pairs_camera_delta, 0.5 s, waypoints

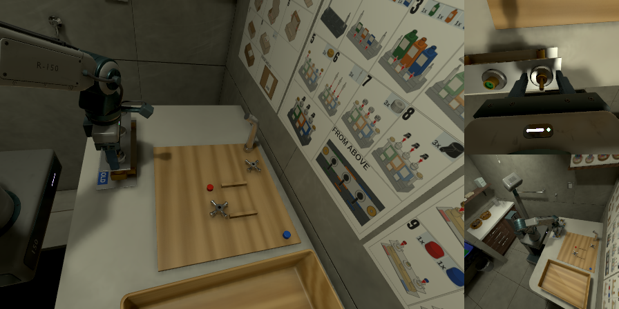R -301 1 586, -19 69 70, 28 72 -64, 58. Base. Camera 1432, 19 -69 -70

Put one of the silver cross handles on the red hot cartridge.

position x=+18 y=-19 z=-16 rotation rx=+0.1 ry=-0.7 rz=-0.7 | base forward=+0 left=+0 turn_left=+0.0
